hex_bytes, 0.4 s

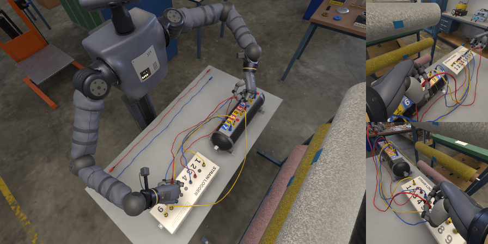R -105 796 193, -2 83 55, 99 9 -10, 2, tips 18 34 107, 18 56 108, 6 45 63, -10 43 56, -22 42 51. L 201 713 554, -57 78 -25, -46 -6 88, 1, tips 18 -35 106, 18 -57 108, 6 -45 63, -10 -43 56, -22 -42 51. Base. Camera 978, -6 85 52, 100 8 0

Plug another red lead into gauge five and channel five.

7E8A0796A85DAF864BFF380080080080080080080080080080080080080080080087E5DB99F7A9A8B91EFFF800800800800800800800800800800800800800800800800800800
